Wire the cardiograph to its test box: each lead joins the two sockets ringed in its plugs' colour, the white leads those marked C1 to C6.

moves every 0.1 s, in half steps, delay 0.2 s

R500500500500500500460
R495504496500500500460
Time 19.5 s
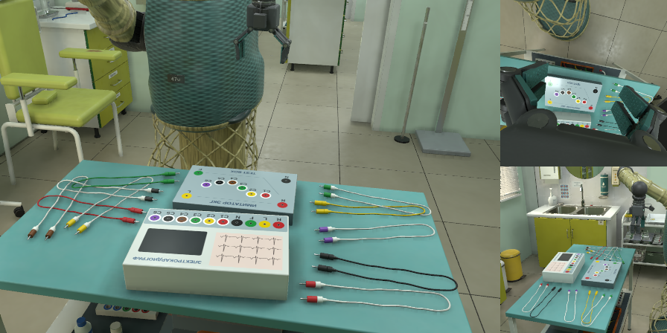C528 R507578559501600500597500474112e388512541

R485510489500500500460
R472518480500502500460
R459526468500502500471
R446536458500502500500
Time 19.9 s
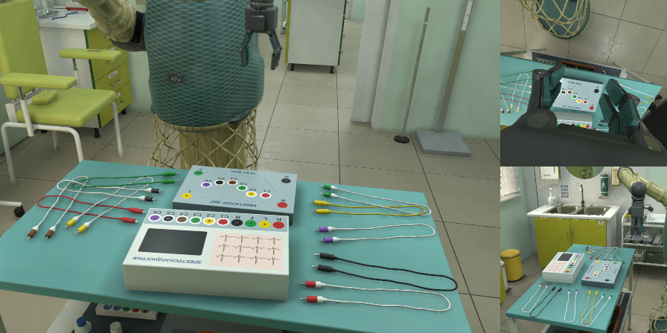C528 R504580557500600500596500473057e385513540

R435544452
R430548445499504502500
R424550443
R424550443500504500500
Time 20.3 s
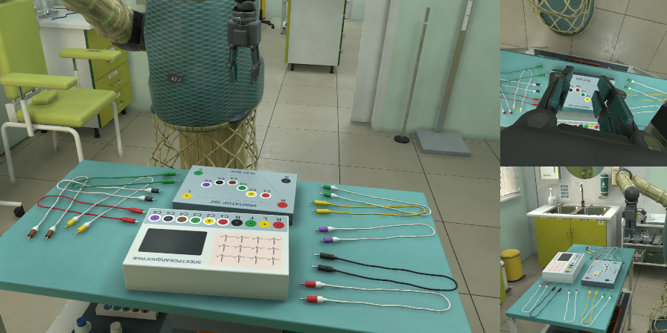C528 R490590546500600500596500472044e371520538

R424550443
R425552441500502500500
R425552441499504502500
R426550444
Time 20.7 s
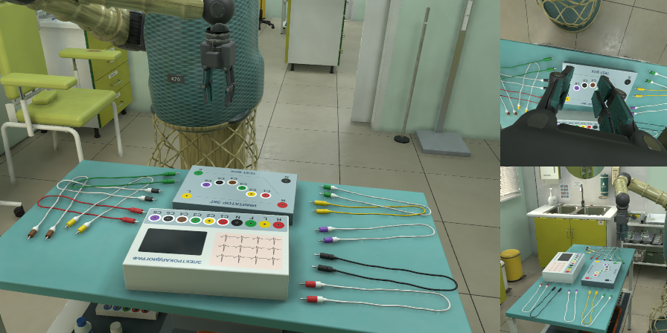C528 R473601534501600500595500470044e354529538

R426550444499502502500
R425550441500504500500
R423550440
R425552441497504501500
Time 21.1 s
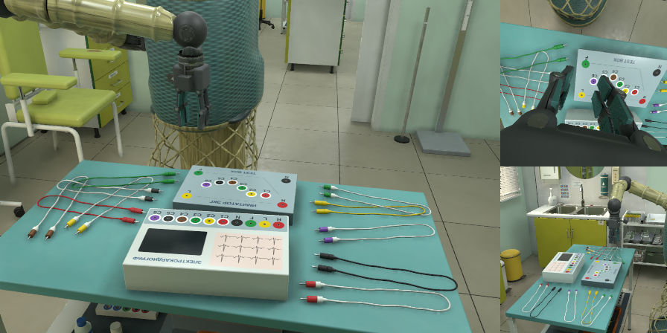C528 R457612521500600501594500467044e340537541

R424552443
R426550444500502500500
R425550441500504500500e449540518
R425552441e454540518
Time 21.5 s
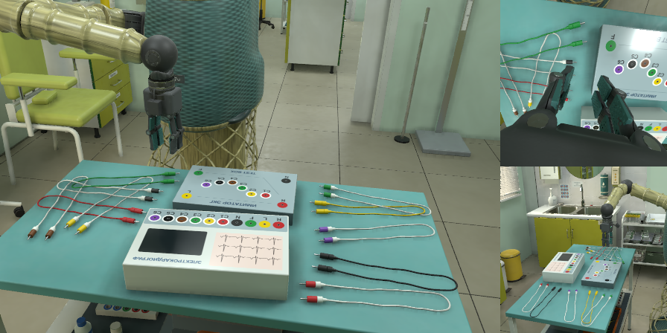C528 R440624508500600501594500465044e328545545

R425552441497502501500e458540517
R425548441497504501500
R423546440
R423540440500502500500
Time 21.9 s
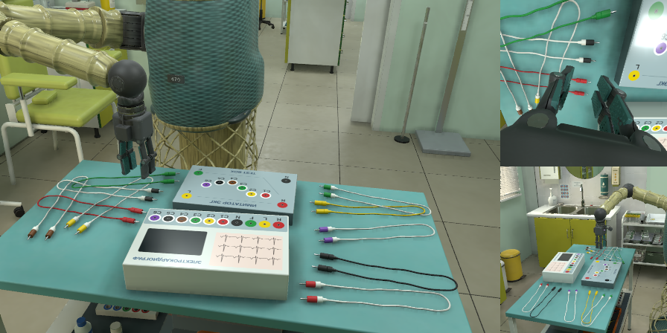C528 R421637494500600500593500462044e318554549

R425534441500502500500
R433524447499504502500
R445516456
R459510468
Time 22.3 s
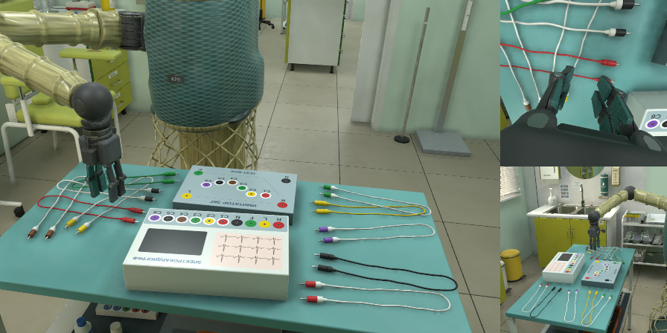C528 R405643482500600501592500460044e312559552

R470506477498502499500
R483502489
hold
hold
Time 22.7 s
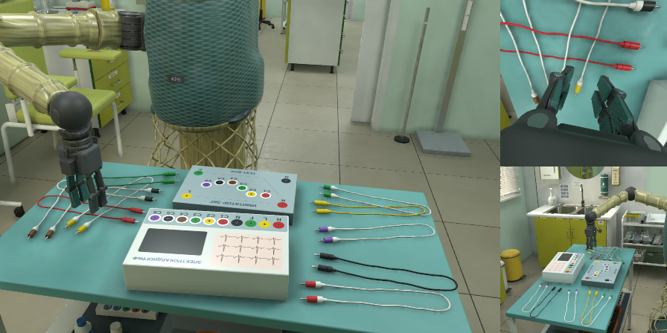C528 R400645478500600500592500460044e310561553

hold
hold
R503512499500500500478
R503524499
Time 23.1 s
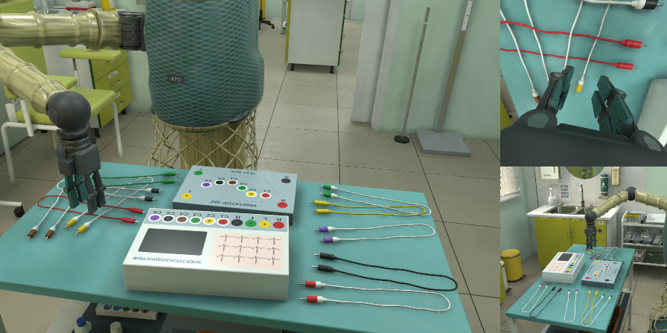C528 R400645478500600500592500460044e310561553

R500534500e502522494
R500538500e500528496
R500538500
R502532501
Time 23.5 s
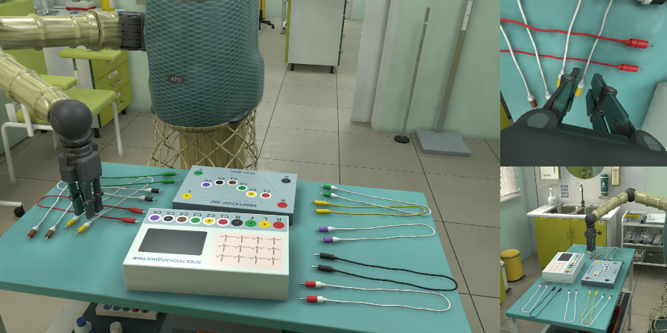C528 R400652478500600500592500460022e310565552

R502526501
R500522500
R500512500
hold
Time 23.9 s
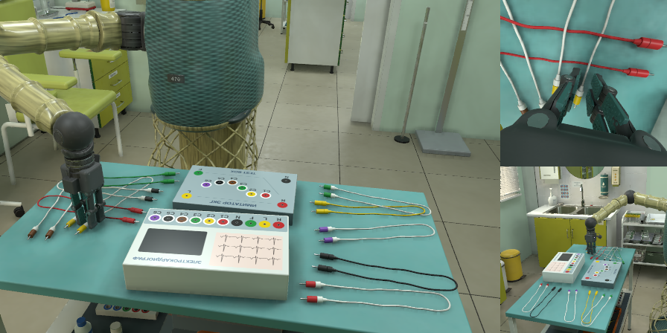C528 R400658478500600500592500460022e311568552

hold
R500500500500502500478
R500500500
hold
hold
